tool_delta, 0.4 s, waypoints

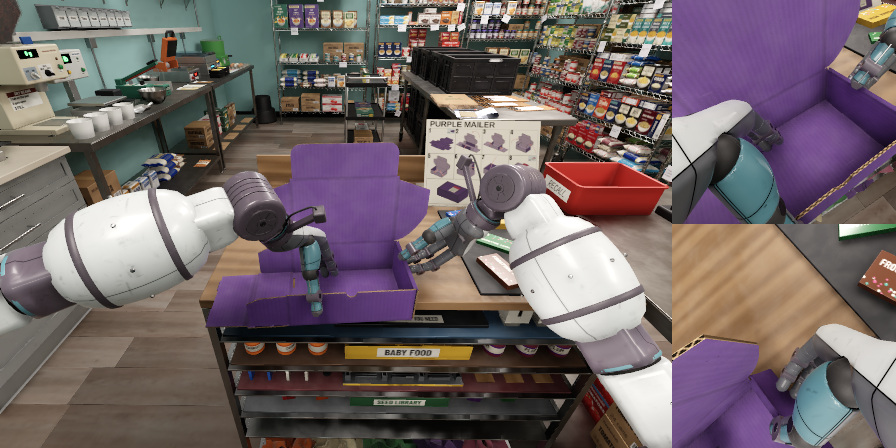R 164 442 583, -85 52 -5, 44 77 46, 34, tips 19 31 153, 30 85 155, 6 85 154. L -25 460 511, 28 94 -21, -17 -17 -97, 119, tips 22 14 151, 30 -128 154, 6 -130 154. Base. Head 0 31. Camera 516, 0 52 85, 100 0 0

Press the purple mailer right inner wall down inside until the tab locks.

R502510504499500500486t499516496i500500500m500500500 L487481494t499498500i500498499m500500500 B500500500
